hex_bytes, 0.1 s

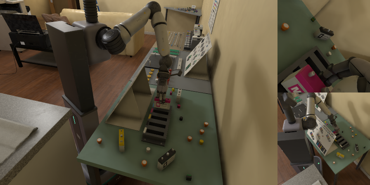R 136 530 718, -1 100 0, -23 -1 -97, 17, tips 13 22 104, 20 52 105, 6 51 105, -8 36 47. Base. Camera 1465, 1 56 83, 100 -2 0

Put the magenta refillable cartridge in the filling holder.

805800819800800800F8F800800800800800800800800800800800800800800800
